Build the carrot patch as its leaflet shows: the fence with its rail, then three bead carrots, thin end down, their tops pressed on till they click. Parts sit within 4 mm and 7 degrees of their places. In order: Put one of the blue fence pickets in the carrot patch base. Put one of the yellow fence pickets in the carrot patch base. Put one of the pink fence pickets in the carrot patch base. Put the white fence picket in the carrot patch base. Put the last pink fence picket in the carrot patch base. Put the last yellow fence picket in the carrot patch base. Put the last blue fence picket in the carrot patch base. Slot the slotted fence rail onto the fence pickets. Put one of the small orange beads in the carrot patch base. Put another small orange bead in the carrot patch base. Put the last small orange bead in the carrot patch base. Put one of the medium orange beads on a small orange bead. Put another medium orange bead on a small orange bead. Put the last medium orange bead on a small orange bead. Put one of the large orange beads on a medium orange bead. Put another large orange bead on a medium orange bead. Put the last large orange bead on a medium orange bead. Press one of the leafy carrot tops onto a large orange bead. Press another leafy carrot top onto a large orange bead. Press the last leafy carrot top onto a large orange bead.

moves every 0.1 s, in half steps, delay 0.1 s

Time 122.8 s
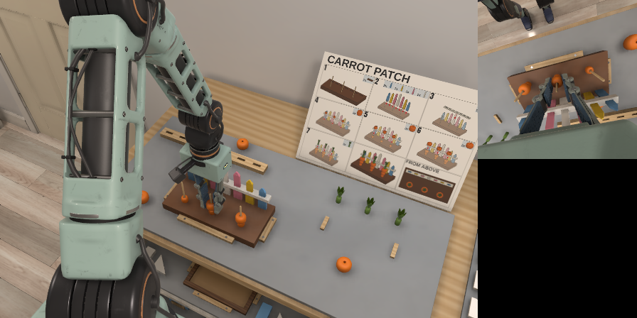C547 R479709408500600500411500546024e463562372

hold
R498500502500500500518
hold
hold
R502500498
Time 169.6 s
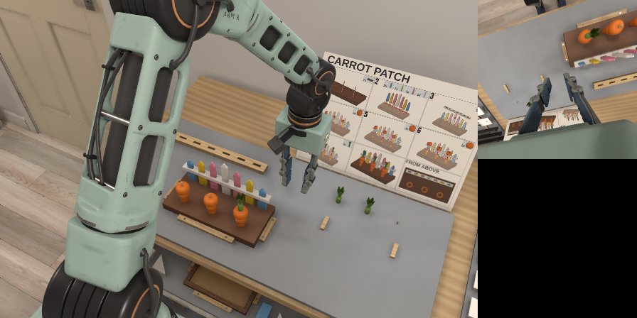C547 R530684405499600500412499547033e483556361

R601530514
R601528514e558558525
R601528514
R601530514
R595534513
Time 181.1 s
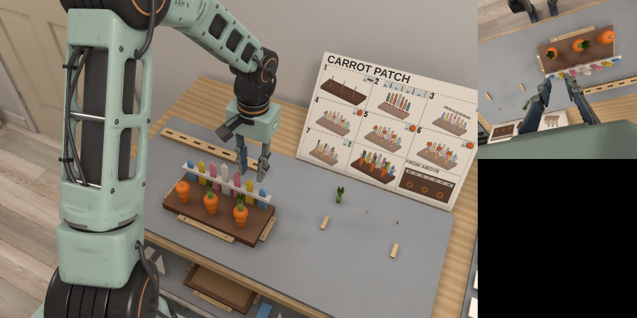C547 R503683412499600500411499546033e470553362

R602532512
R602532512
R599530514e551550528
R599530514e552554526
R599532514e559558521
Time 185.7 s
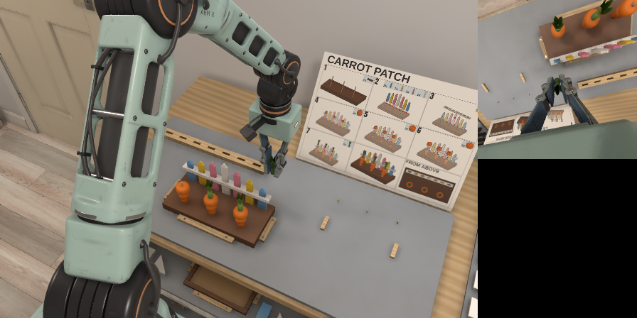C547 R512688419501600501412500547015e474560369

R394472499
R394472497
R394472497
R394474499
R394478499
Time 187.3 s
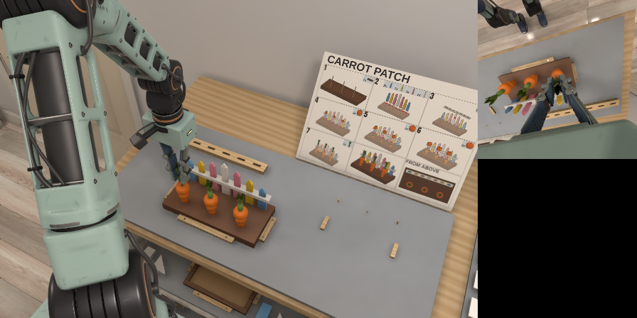C547 R460693417500600500411500546015e447555364

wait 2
R500500500502500502500
R500502500505500505500
R500504500503500505500
R498506500
R498508500
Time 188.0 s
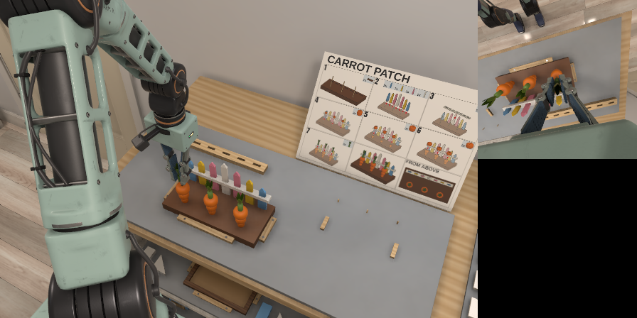C547 R460693417497600502411497546015e449555363

R500510500
R500510498
R500510500
hold
R498504500
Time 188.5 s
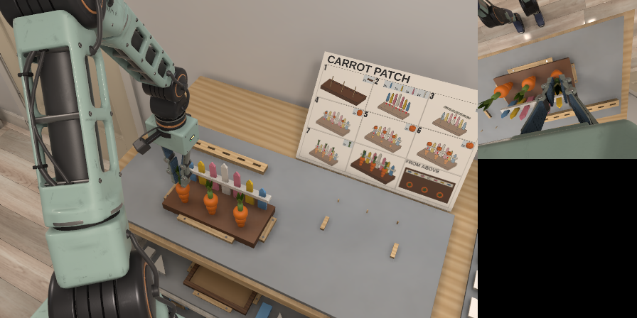C547 R460696417497600502411497546015e449556365

hold
hold
R498508500
R498516500
R498520500
R498518500
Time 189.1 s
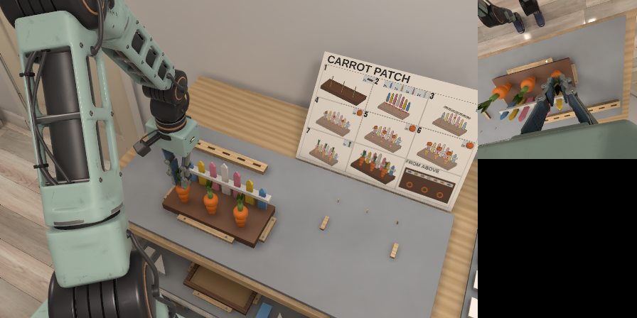C547 R460697417498600502411497546015e449557366

R498518500
hold
hold
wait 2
R498510500
R498500500
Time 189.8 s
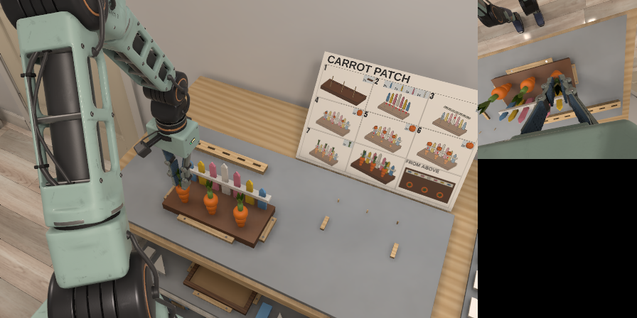C547 R460698417497600502411497546015e449557367

R498498500
R498494500
hold
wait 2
R498494500500500500518
hold
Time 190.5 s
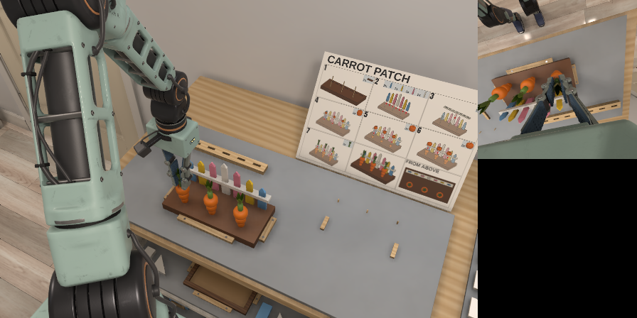C547 R460698417497600502411497546015e449557366

hold
R502500502
hold
hold
hold
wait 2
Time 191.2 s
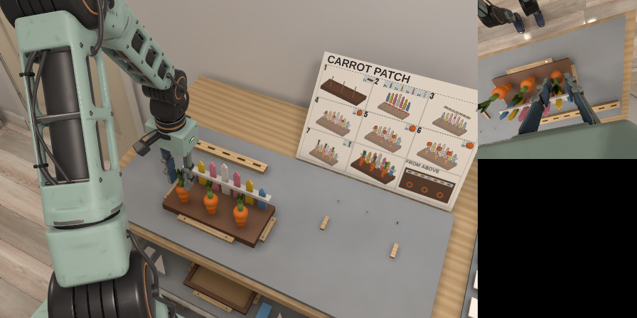C547 R460697417497600502411497546033e449557366

hold
R502500498
hold
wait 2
R500478500
R500454500
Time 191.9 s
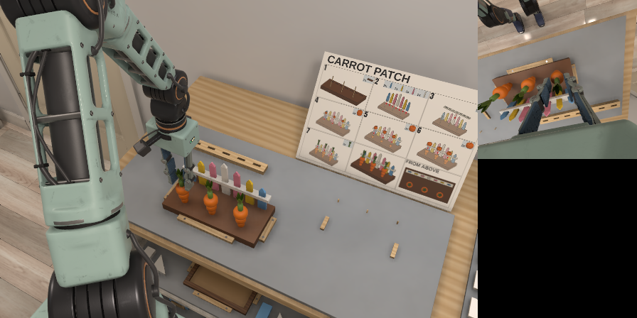C547 R460696417497600501411497546033e449556366

R500428500
R503416497
R517422477
R533438452
R547458435
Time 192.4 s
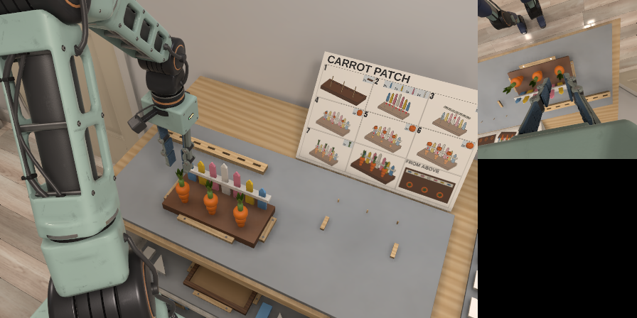C547 R463677414497600502411497546033e450547353

R554472424
R556478420
R554480424
R542484440
R527490459
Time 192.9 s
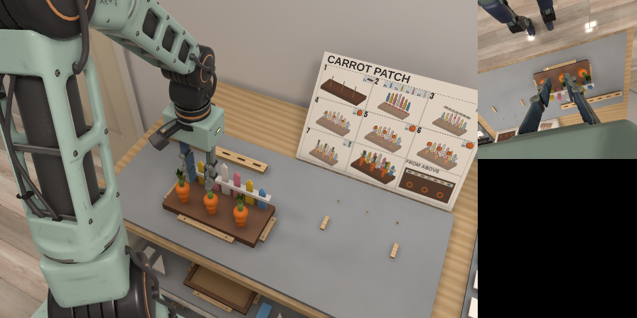C547 R477670394497600502411496546033e458539335

R515496479
hold
R500500500
hold
hold
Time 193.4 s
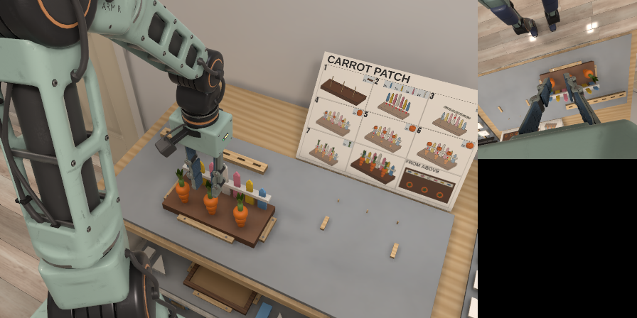C547 R480668390497600502411497546033e459537330

hold
hold
hold
hold
hold
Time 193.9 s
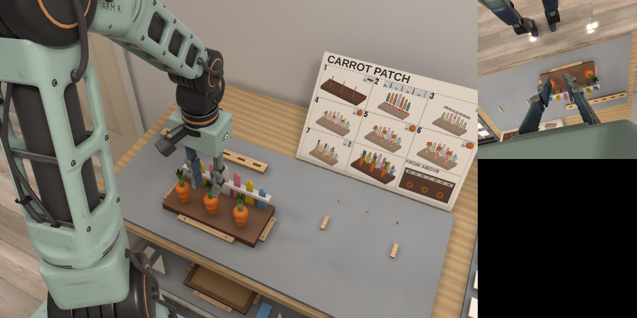C547 R480668390497600502411497546033e459537331

hold
hold
hold
hold
hold
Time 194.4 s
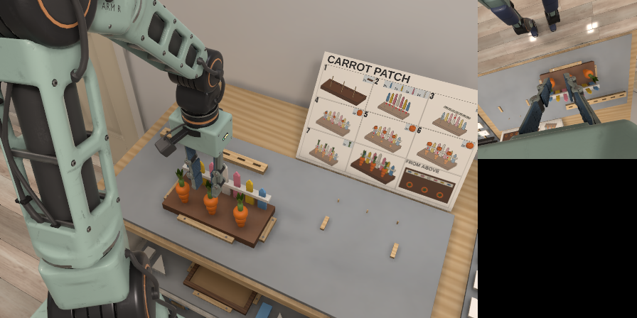C547 R480668390497600502411497546033e459537331

done
